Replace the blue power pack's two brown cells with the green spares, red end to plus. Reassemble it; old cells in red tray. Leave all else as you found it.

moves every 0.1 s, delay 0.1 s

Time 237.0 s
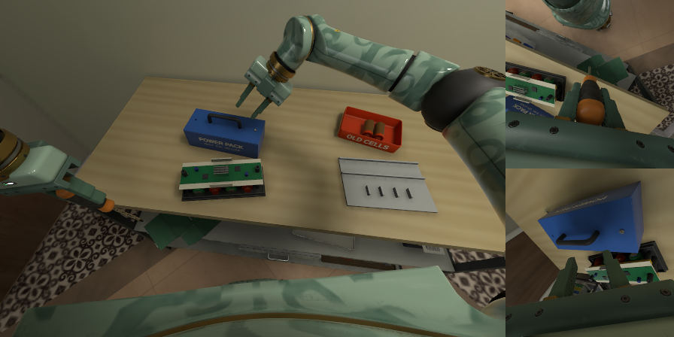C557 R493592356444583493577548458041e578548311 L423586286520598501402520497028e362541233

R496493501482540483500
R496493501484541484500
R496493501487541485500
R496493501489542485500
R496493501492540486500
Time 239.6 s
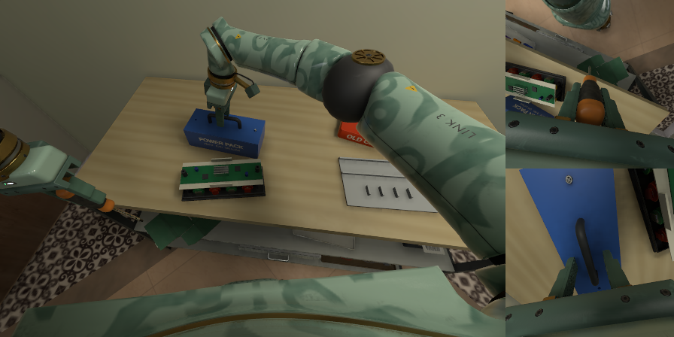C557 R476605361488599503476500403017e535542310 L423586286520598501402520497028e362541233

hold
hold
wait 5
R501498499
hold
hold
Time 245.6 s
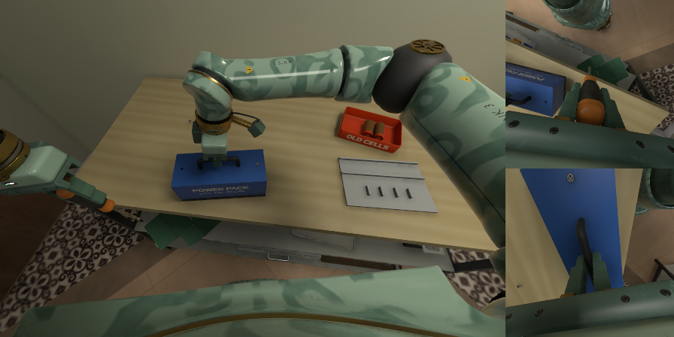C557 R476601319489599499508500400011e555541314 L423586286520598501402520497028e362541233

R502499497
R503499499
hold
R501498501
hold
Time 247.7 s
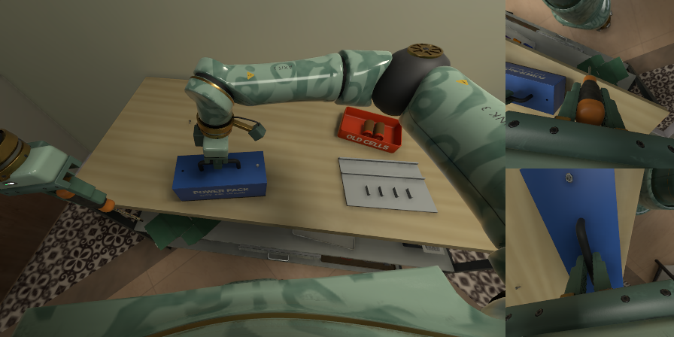C557 R477603319488599499508500400011e555542314 L423586286520598501402520497028e362541234

hold
hold
R501501500500500500519
R501500500
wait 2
R500499499
hold
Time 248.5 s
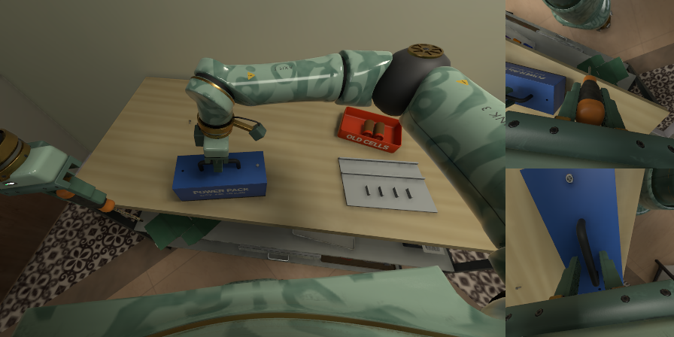C557 R477603319488599499508500400030e555542314 L423586286520598501402520497028e362541234

hold
R500489500
R502479501500499500500
R510478508500495499500
R520482517501489499500
R531492528502482498500
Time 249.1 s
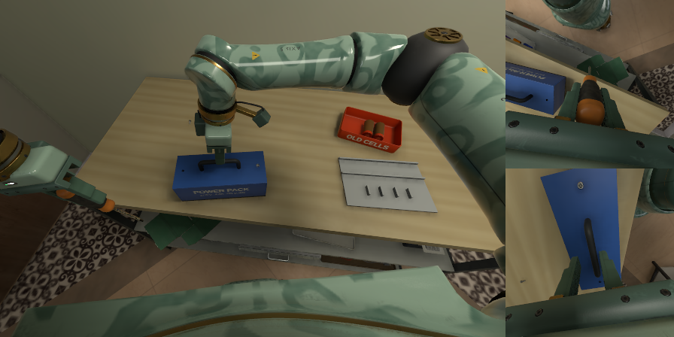C557 R480596321489599499514501401030e557537315 L423586286520598501402521497028e362541234

R539503535502478498500
R542512538502476498500
R541515537503476498500
R540518536503477497500
R541520536502477497500
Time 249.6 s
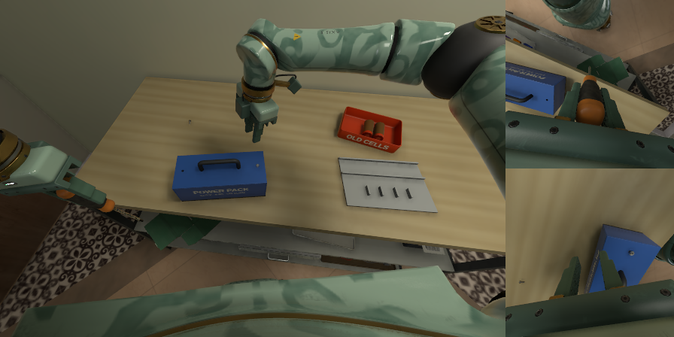C557 R501600341493600499554503416030e570534314 L423586286520598501402520497028e362541233

R541520536502476498500
R541520536502476498500
R540520536501477497500
R539520536501477497500
R536518534502478498500
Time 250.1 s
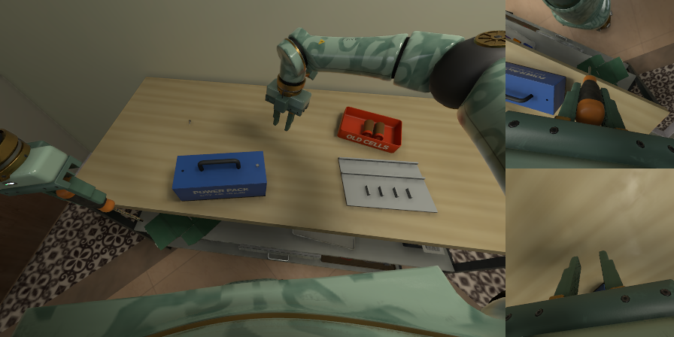C557 R525613364498600499587501451030e574539313 L423586286520598501402520497028e362541233

R533516530501480498500
R525512523501485498500
R516508514501490499500
R507504506
hold
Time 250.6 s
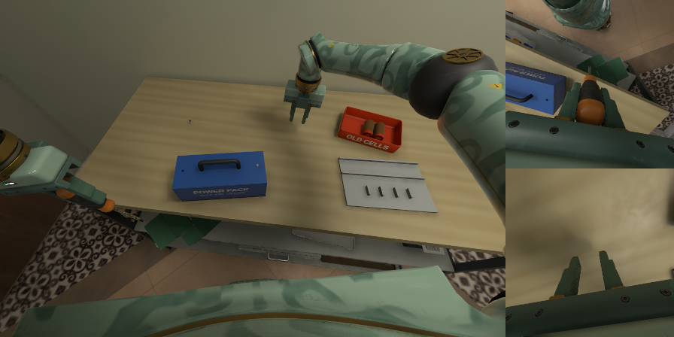C557 R537619374500600499596500473030e571543313 L423586286520598501402520497028e362541233

hold
hold
B500501501
B503507507
B508518518
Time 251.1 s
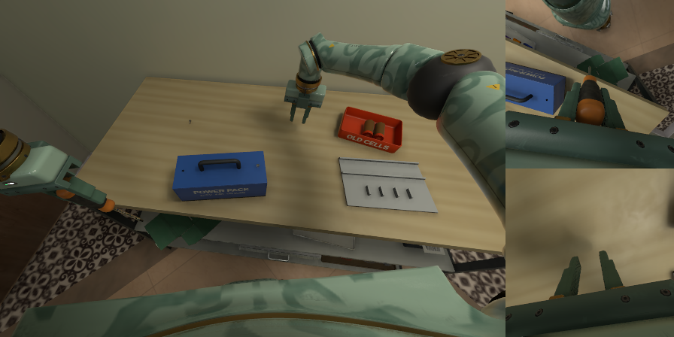C557 R537619375500600500596500473030e569543314 L423586286520598501402520497028e361541234

B512530531
B516540542
R497499500 B518547548
B519551552
B519551552
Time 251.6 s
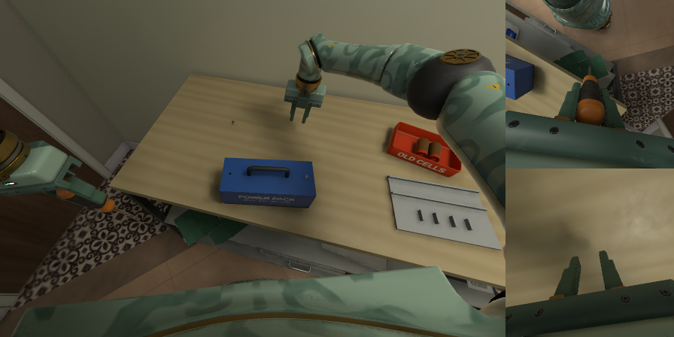C557 R537619374500600500596500473030e570543313 L423586286520598501402520497028e362541233

B519549549
B516541542
B512531532
B508519521
B503507508
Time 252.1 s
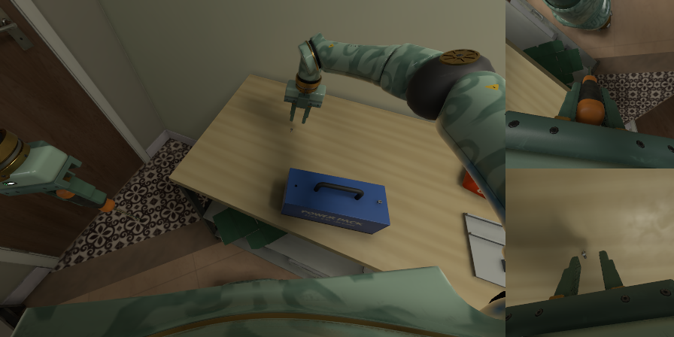C557 R537619374500600500596499473030e573543313 L423586286521598501402521497028e364541234

hold
hold
hold
hold
hold
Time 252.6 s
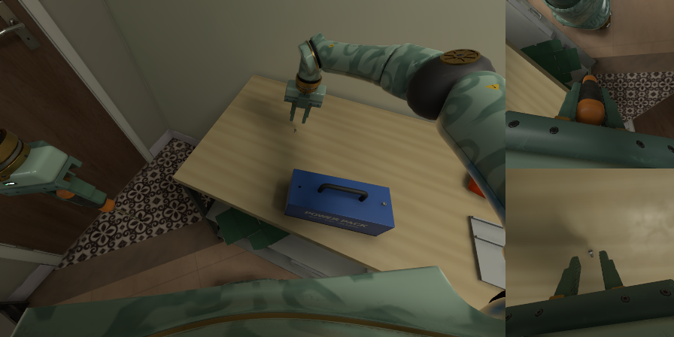C557 R537619375500600500596500473030e570543314 L423586286520598501402520497028e362541234

hold
hold
hold
R500501500500500500487
R501507499
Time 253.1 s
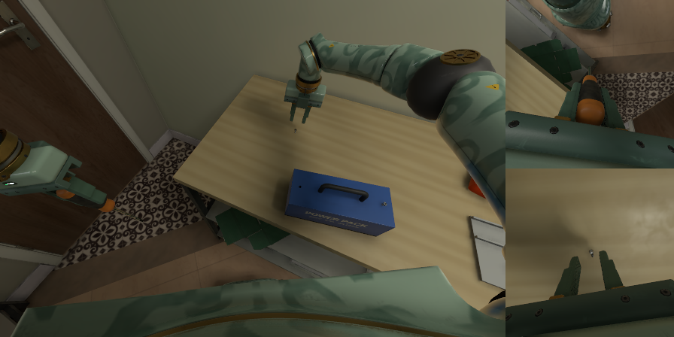C557 R537619375500600500596500473030e570543314 L423586286520598501402520497028e362541233

R501514499500499500500
R500517499
R500516499
R501513499
R501508500
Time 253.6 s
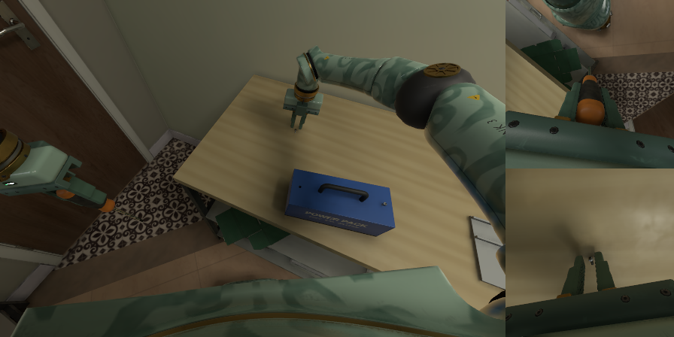C557 R537627374500600499597500474017e568548313 L423586286520598501402520497028e362541233

R500506500
R500505500
hold
hold
hold
R501499499501500500483
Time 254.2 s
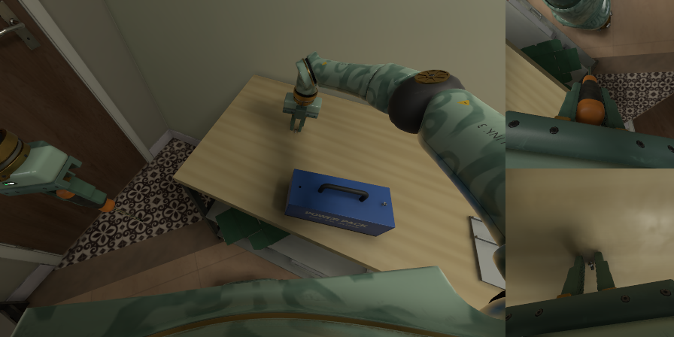C557 R537629374500600500597500474017e566550313 L423586286520598501402520497028e362541233

hold
hold
hold
hold
R500500500
hold
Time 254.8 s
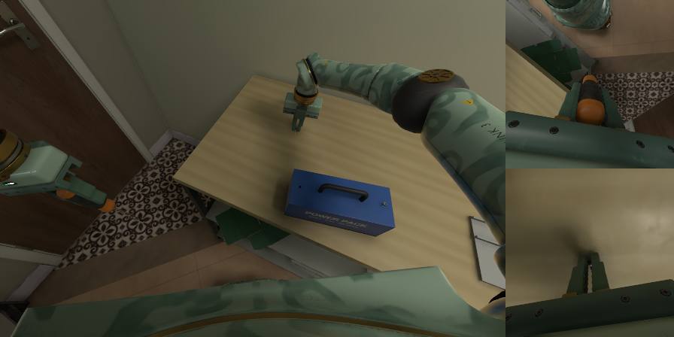C557 R537629374500600500597500474008e567550313 L423586286520598501402520497028e362541233

hold
R500489499
R500479499499499500500
R500475496498496501500
R499476492497492502500
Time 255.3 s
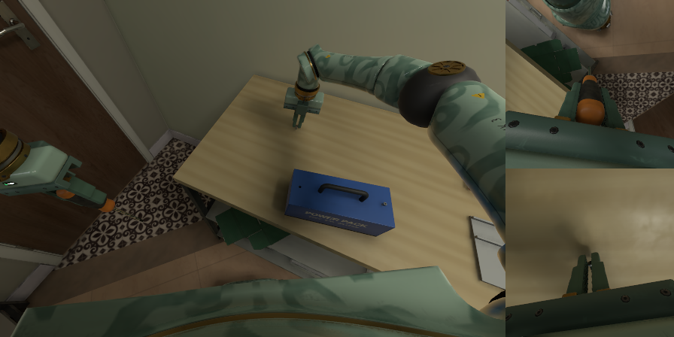C557 R537623374500600500597500476008e569547313 L423586286520598501402520497028e362541233

R498481483493481506500
R496487473489470510500
R495490468488465514500
R495491465488462517500
R495491464490462519500
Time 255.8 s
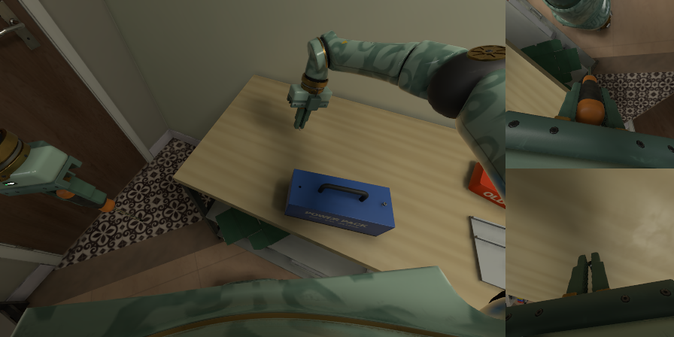C557 R536615362488597481596517522008e577542313 L423586286520598501402520497028e362541233

R495491464491463522500
R495491465492463524500
R495491465493465526500
R495490465495466529500
R495490465496468531500
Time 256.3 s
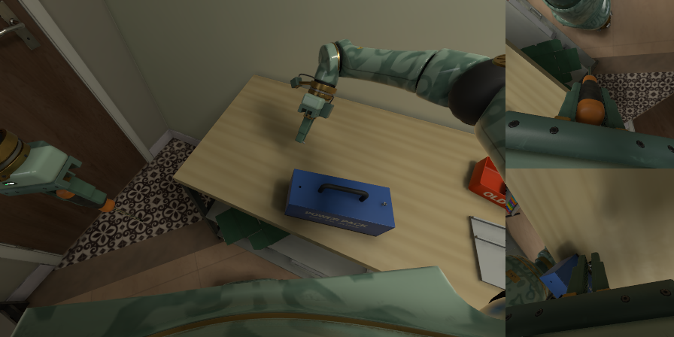C557 R533610343471583453545556570008e585543310 L423586286520598501402520497028e362541233

R495490465497469533500
R496489466499472533500
R496489465500474536500
R496488466500476537500
R496488467501479538500
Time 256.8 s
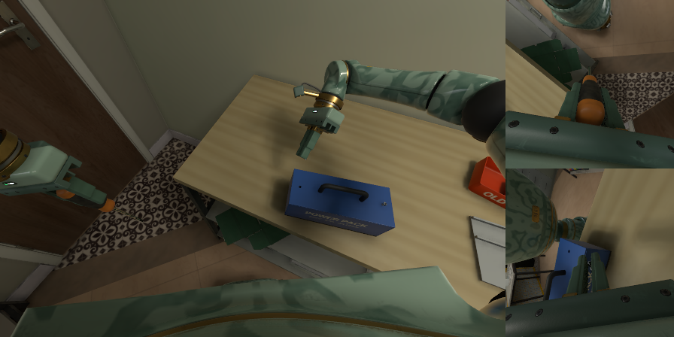C557 R531604324457558431465560572008e593548306 L423586286520598501402520497028e362541234

R496489467502481539500
R497489468503484540500
R497489471503487537500
R498493478503491529500
R499498487502495519500
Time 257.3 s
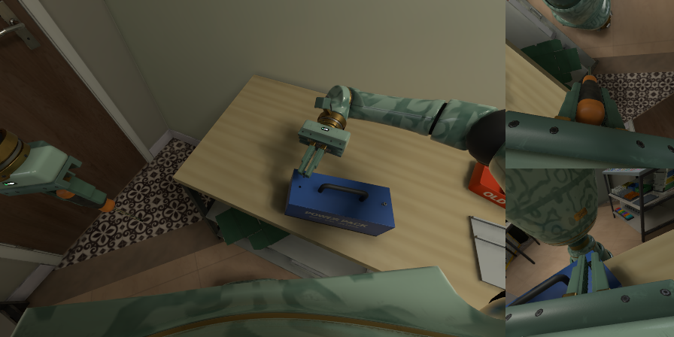C557 R529598307450527418417512555008e599556301 L423586286520598501402520497028e362541234

R499504493501498510500
R500508497
R500510499500500501500
R500510499
R500506499
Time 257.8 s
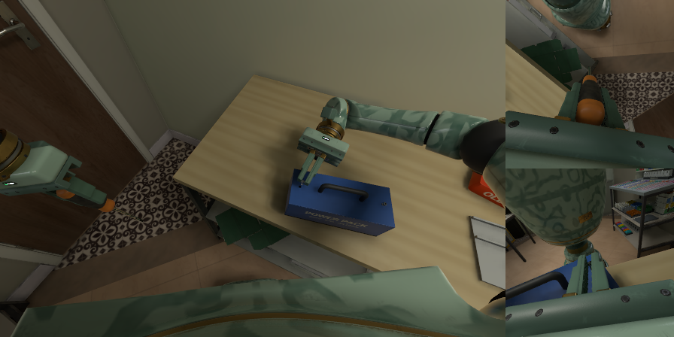C557 R528602304449521417415499552008e599560299 L423586286520598501402520497028e362541234

hold
R500500500
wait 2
R499500500
R498501500
R499502500
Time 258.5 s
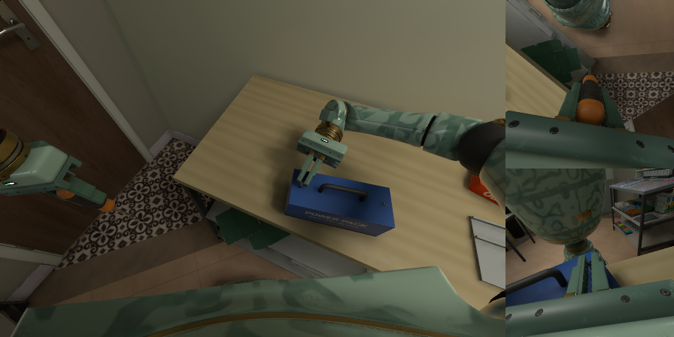C557 R528603305449521417415500552008e598561299 L423586286520598501402520497028e362541234

R500502499
R500502499
R500502500
hold
hold
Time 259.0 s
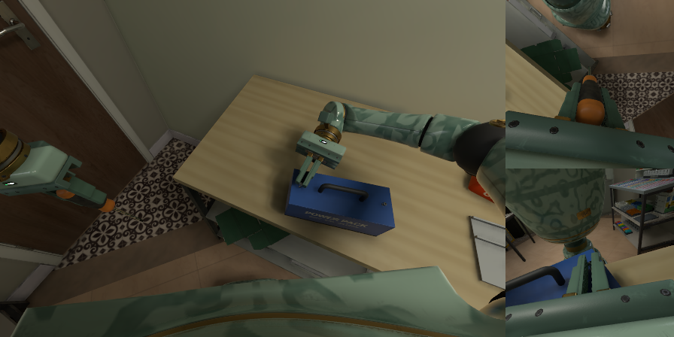C557 R528604305449521417415500552008e597562299 L423586286520598501402520497028e362541234

hold
R501500499
R500501499
R500502500
R500502500
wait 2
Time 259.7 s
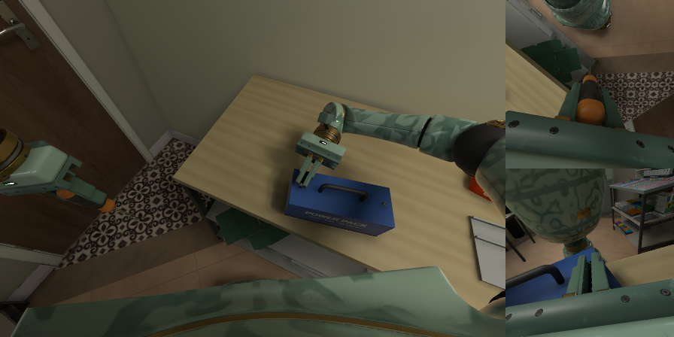C557 R528605305449521417415500552008e597562299 L423586286520598501402520497028e362541234

hold
R500500500500500500511
hold
hold
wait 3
R500490499500500500512
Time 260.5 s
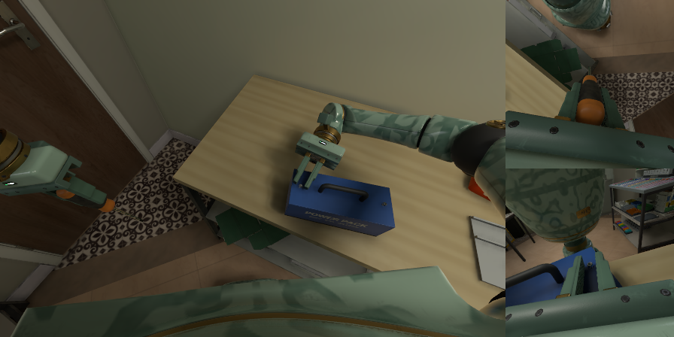C557 R528605305449521417415500552019e597562300 L423586286520598501402520497028e362541234

R501480500501501499500
R503474504503504496500
R504471509505508492500
R507473516507515487500e526474490
R511478522510520483500
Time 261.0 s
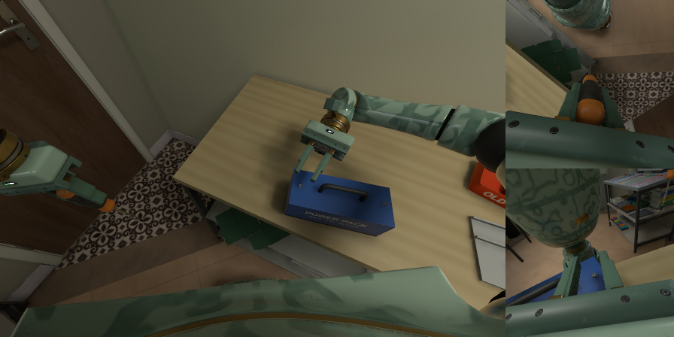C557 R529595307445528421418503558031e603557298 L423586286520598501402520497028e362541233

R513480525511523482500
R513480526511525484500
R513479526511526485500
R513479526510526486500
R513480525509525488500
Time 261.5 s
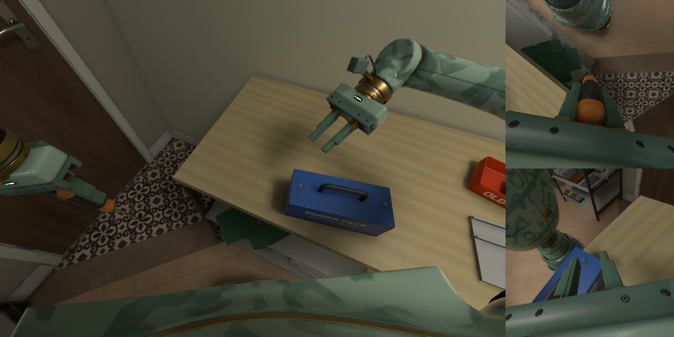C557 R536582322432563463458508590031e620541286 L423586286520598501402520497028e362541233

R512482522508523490500
R509486516506517493500
R506491510504511496500
R503496505502506498500
hold
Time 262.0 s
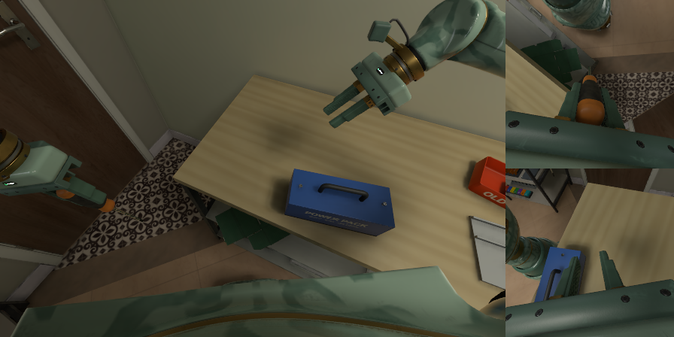C557 R541575331434575492489501599031e624537281 L423586286520598501402520497028e362541234

hold
hold
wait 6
L500497500
L500488499
L501479500500498500500
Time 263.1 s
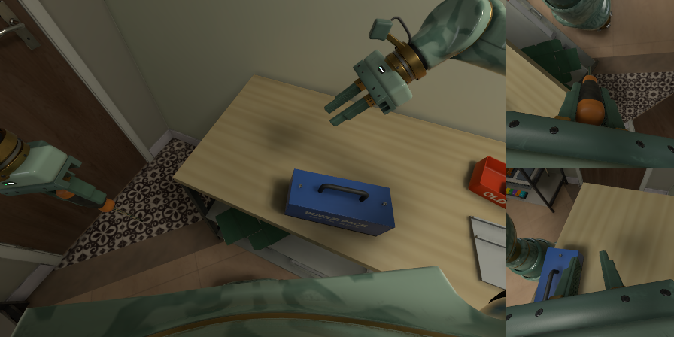C557 R541575331435575494491500600031e624537281 L423586286520598501402520497028e362541234

L503476502498488500500
L505479504495476501500
L507485508492464501500
L509491510491454501500
L510495510491452501500
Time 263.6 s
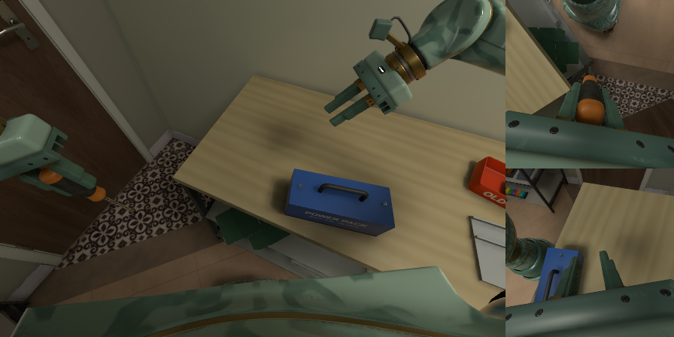C557 R541575331435575494491500600031e624537281 L426575289519598501413517454028e364543244

L510495509492451501500
L510495509492450501500
L510495510492450501500
L510495510493451501500
L510495509493451502500
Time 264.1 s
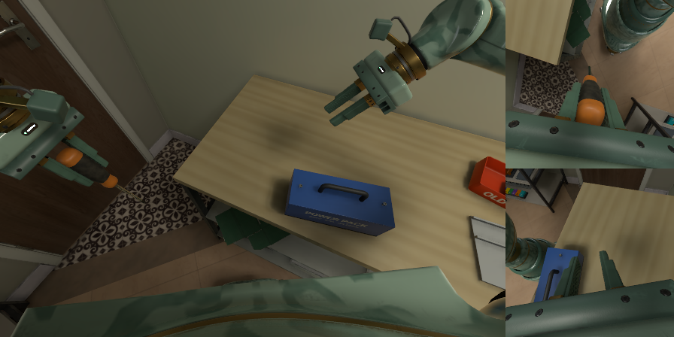C557 R541575331435575494491500600031e624537281 L430573294516599501477504403028e368547254

L510494509493451501500
L510495510494451501500e509496517
L510495510494450502500e506490515
L509494509495451501500e507489514
L510494509495450501500e506490513
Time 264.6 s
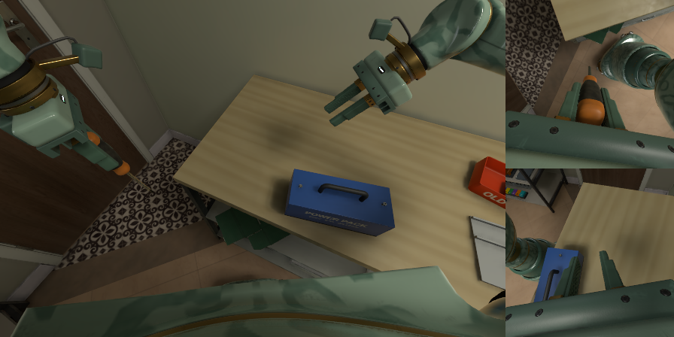C557 R541575331435575494491500600031e624537281 L436570299511599500566493425028e374546265

L510495509495449501500e509491514
L510495509495450501500e510491514
L509495510496450501500e509490513
L509494510497450502500e510490514
L510494509497451502500e510490513
